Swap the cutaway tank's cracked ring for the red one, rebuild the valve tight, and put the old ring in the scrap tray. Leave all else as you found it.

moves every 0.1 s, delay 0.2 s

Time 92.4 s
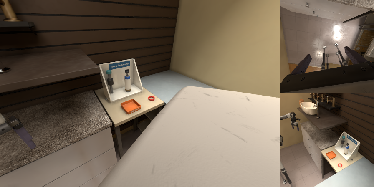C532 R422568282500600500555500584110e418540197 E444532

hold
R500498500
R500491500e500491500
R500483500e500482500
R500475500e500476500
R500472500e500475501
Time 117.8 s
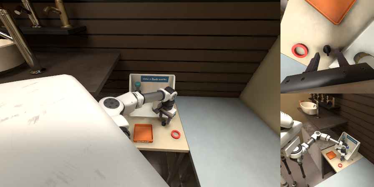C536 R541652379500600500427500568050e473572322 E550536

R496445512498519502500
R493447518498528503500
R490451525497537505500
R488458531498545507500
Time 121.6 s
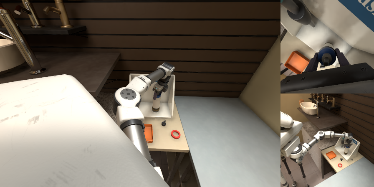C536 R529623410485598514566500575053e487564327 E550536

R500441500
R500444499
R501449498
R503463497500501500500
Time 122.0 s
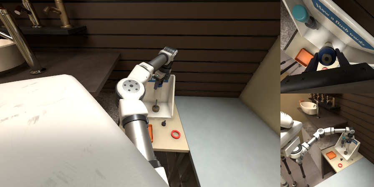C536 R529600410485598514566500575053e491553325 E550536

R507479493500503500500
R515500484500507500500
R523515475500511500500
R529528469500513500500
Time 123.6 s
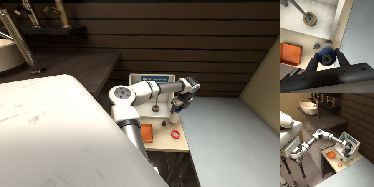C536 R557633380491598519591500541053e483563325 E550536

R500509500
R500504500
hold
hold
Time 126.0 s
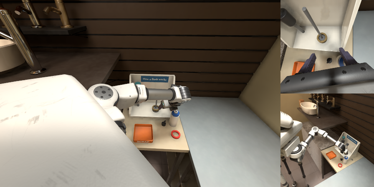C536 R539629389487582556597500523078e469556316 E550536

R487527529506503501500
R493520521
R497511511501500500500
R500505504
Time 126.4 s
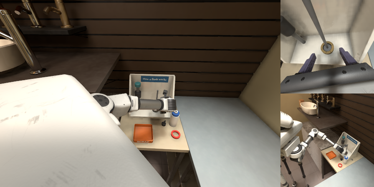C536 R531640400489572569599500516078e465564316 E550536

hold
hold
hold
hold
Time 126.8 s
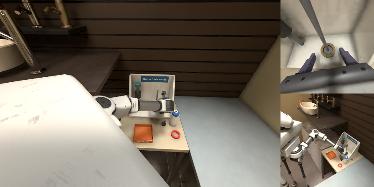C536 R530644404490571570599500515078e466567317 E550536

hold
R499504506500500500492
R499509512
R499513515
R499513513
R498510511
R499507508
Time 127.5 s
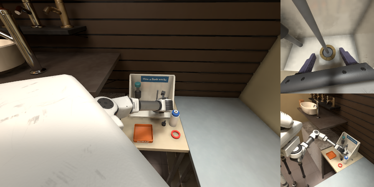C536 R530647408490571570599500515078e468569319 E550536

R499504504
hold
hold
R500500500
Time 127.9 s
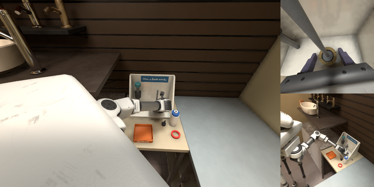C536 R529650412490571570599500515070e469572320 E550536

hold
hold
R500500500500500500482
hold
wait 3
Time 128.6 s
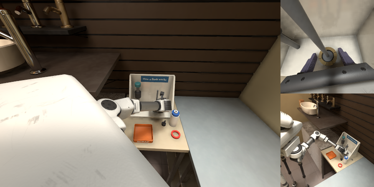C536 R529650412490571570599500515070e469572320 E550536

hold
hold
R500500500500500500494
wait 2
R500486500
R500470500
R500454499e496474493
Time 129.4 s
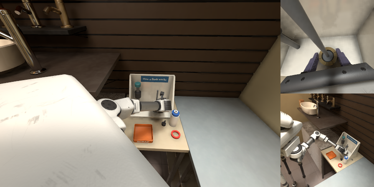C536 R529650412490571570599500515056e469572320 E550536

R500446499e496470491
R501442500e497468490
R501441500
R501443500e497479491
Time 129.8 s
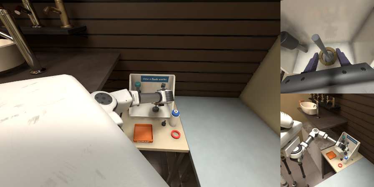C536 R529634411490571570599500515056e468562318 E550536

R501447499e495490493
R498460497500499500500e495493494
R496473493500497500500e494498495
R489489480500493500500e488503493
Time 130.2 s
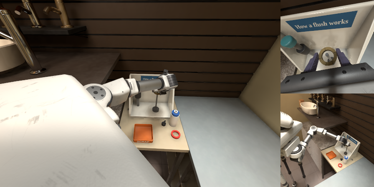C536 R529609411490571570599500515056e466553314 E550536

R481501466500489500500e482502488
R476511455500486500500
R474517451500484500500
R474524451500484500500
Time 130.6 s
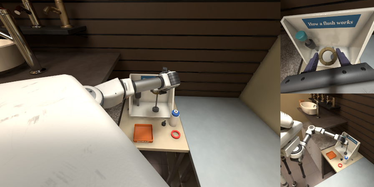C536 R525605404484571569597500523056e462553310 E550536

R474529452500484501500
R475534454499485500500
R477537456499486500500e489513495
R479542460499487500500e491520499
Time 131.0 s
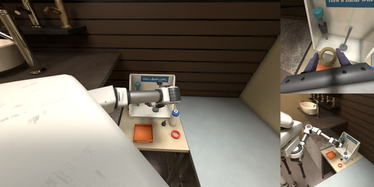C536 R514614382467570563589500546056e455552304 E550536

R482545464500488500500
R485549471500490500500e498518505
R489551478500493500500e502518508
R493544487499496500500e504519509
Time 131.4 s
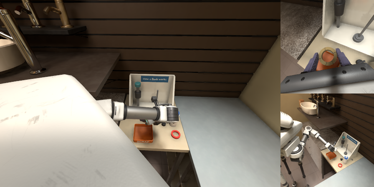C536 R506631366457571557579499561056e451558303 E550536

R497534493499498500500e502519507
R499518498
R500507499
R500500500
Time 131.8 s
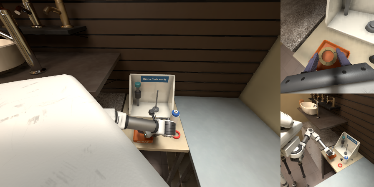C536 R503648361454571553576500565056e452566306 E550536

hold
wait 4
R499507501
R499515502
R499521501
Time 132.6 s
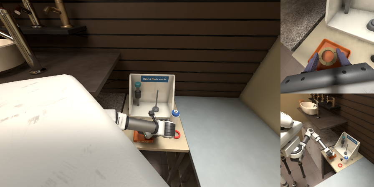C536 R503648361454571554576500565056e452567306 E550536

R500521501
R500516500
R500510500
R500505499
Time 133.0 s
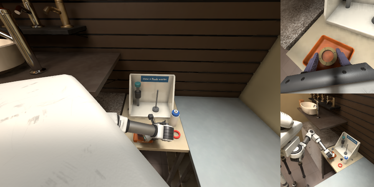C536 R503655361454571553576500565056e453571308 E550536

R500502500
R500502500500500500500
hold
R500500500
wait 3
R500500500500500500514
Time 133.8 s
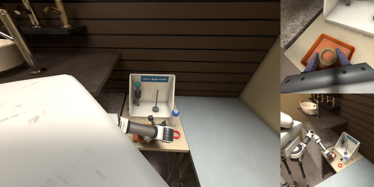C536 R503658361454571554576500565056e453572309 E550536

hold
hold
hold
hold
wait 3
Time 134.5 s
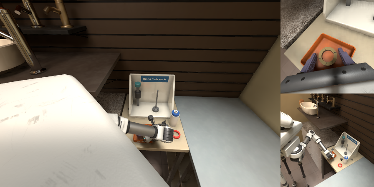C536 R503658361454571554576500565070e453573309 E550536

R500489500
R501478500
R507473500500502500500
R516475499500505500500
R532481499500509500500
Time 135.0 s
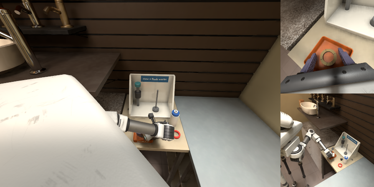C536 R503653361454571554576500565070e453570308 E550536

R546485499500513500500e519496515
R555491499500516500500e523501519
R557495498500516500500
R558499498500516500500
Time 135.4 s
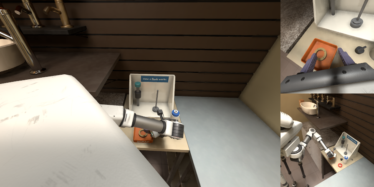C536 R518645361462571560585500553070e457565311 E550536

R558502498500517500500
R556507498500517500500
R552510498500515500500
R540514498500512500500e524514513
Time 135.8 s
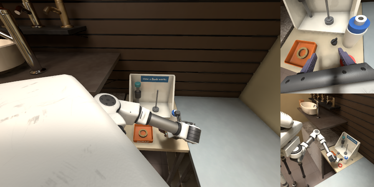C536 R538644360475571566594500535070e470566319 E550536

R526516499500508500500
R511511499
hold
R500500500
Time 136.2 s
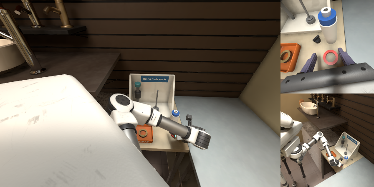C536 R555649360486571570598501519070e480570325 E550536

hold
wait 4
R501510501
R502520502
R501523502
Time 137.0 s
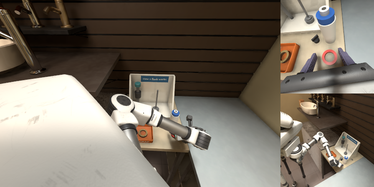C536 R556650360487570570598500518070e481571326 E550536

R500517501
R500510500500500499500
hold
hold
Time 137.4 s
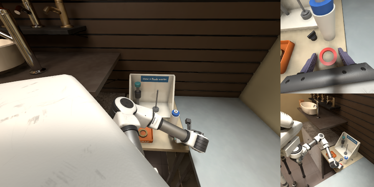C536 R556658360487571570598500518070e483576327 E550536

hold
R500500500500500500482
hold
hold
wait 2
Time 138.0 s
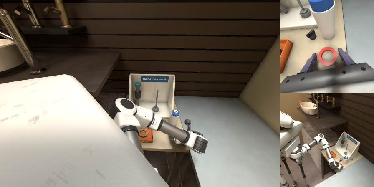C536 R556659360488571570598499518070e483576327 E550536

hold
hold
R500500500500500500493
R500500500500500500504
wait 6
R499486500
R499471501
R498456503e490473493
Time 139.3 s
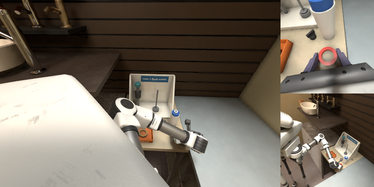C536 R556659360488571570598500518057e483576327 E550536

R497449506e486469490
R495445510e485468488
R492446515
R489449521500501500500
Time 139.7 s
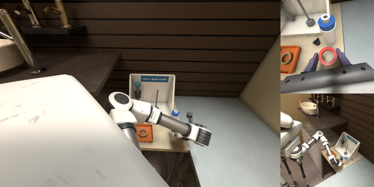C536 R556646361488571570598499518057e479566324 E550536

R487452526
R484455531e480490485
R482459535e480503489
R479465540e483504491
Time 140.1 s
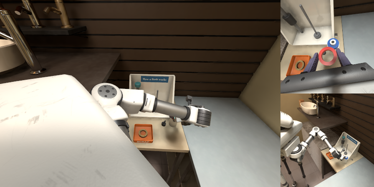C536 R551623369488571570599500517057e472554318 E550536

R478469543e489497492
R477474545500501500500e492496493
R476478546e495499496
R475485548501501500500
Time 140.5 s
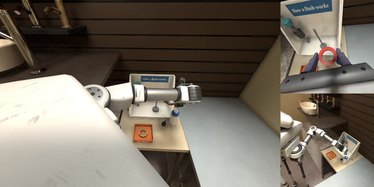C536 R544609383488571569599500517057e466554313 E550536

R476491547
R480500538
R486506527
R493507514
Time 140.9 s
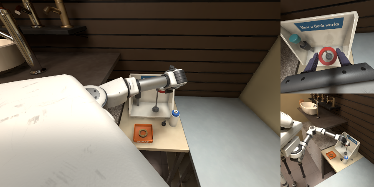C536 R534601402489571570599500516057e464554313 E550536

R498503505
R500501500
hold
R500502500
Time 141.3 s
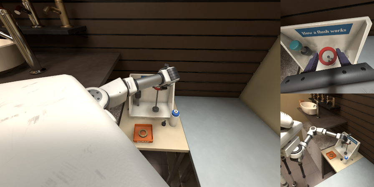C536 R529603412489571570599499515057e465557314 E550536

R500507500
R500515500
R500527500500501500500
R500537501
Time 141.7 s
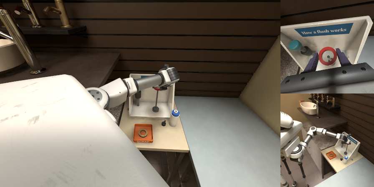C536 R529604412489571570599499516057e465557314 E550536

R500546501
R500551500e501528507
R500553500e500532506
R500553500
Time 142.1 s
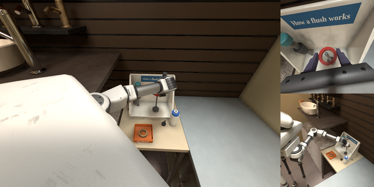C536 R529615412490571570599499515057e464563316 E550536

R500549500
R500544500
R499533500
R500523500
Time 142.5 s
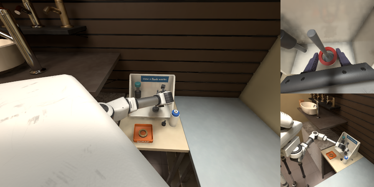C536 R529639412490571570599499515057e465576318 E550536

R500514500
R500509500
R500505500
hold
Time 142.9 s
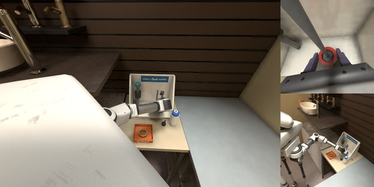C536 R529649412490571570599499515057e466581319 E550536

hold
R500501499499500501517
hold
R500502500500500500500
hold
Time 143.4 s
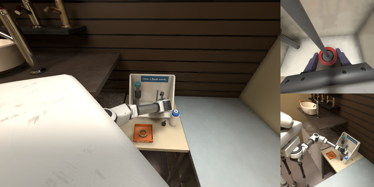C536 R529650412490571570599500515057e466582319 E550536

R500501500
hold
hold
hold
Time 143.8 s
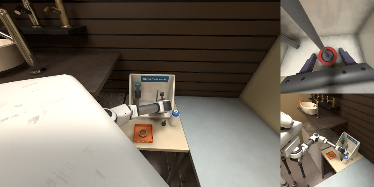C536 R529651412490571570599500515074e466582319 E550536

hold
R501490491500500500504
R503480480
R506470471499499500500
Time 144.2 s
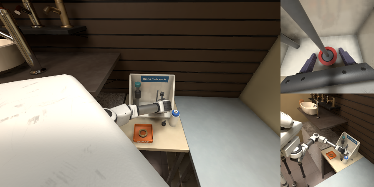C536 R529651411490571570599500515074e466582319 E550536

R509466466497498500500e491480493
R515464463493497499500e499477497
R520465462488495498500e506476501
R529468464483492496500e519479509
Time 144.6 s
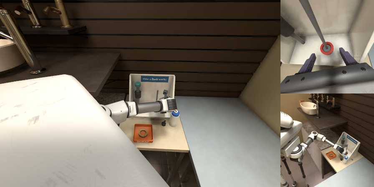C536 R532638399489572568599500516078e462575316 E550536

R537473467478489494500
R542482473474488493500
R542490478474488492500
R534500485478490492500
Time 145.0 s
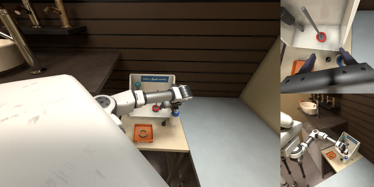C536 R544626385487587547596499528078e468567319 E550536

R524506492485492494500
R512507497492496497500
hold
hold
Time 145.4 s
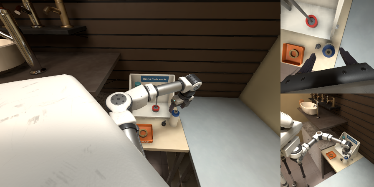C536 R556626380491597521592500540078e481569325 E550536

hold
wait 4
R499510501500500500490
R499520502
R499527502
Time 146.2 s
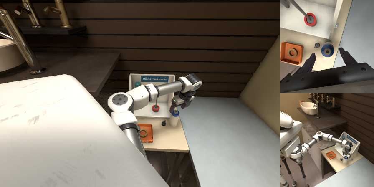C536 R557627380491598519591500540078e482570326 E550536

R500526501
R500521501
R500515500
R500507500
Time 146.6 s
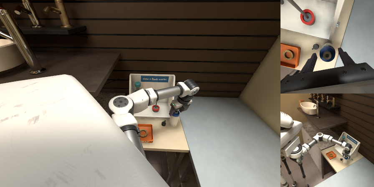C536 R557636381491598519591500540068e482574326 E550536

hold
hold
R500500500500500500479
hold
hold
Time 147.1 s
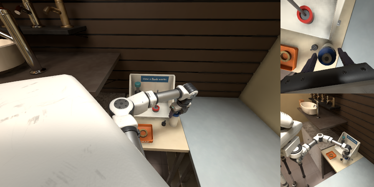C536 R557640381492598519591500540068e482576327 E550536

hold
hold
hold
hold
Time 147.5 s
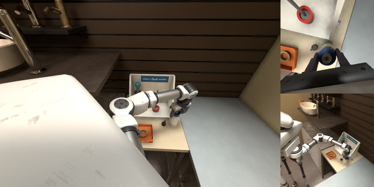C536 R557640381492598519591500540053e482576326 E550536

R500500500500500500493
R500500500500500500504
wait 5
R499488500
R499474501500499500500
R497459504500498500500e499485498
R494453506500497500500e501480498
R490450510500496500500e501477497
R487450514500494500500
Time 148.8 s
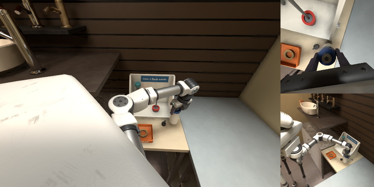C536 R556631381491598519591500542053e482572326 E550536

R484452518500492500500
R481454520500491500500
R478457523500491500500
R476459525501490500500
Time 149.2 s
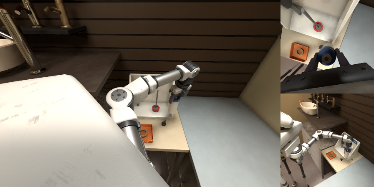C536 R551611387490598518587500549053e483563325 E550536

R475461527501489500500
R473464528500488500500
R472468529500488500500
R473474528501488500500
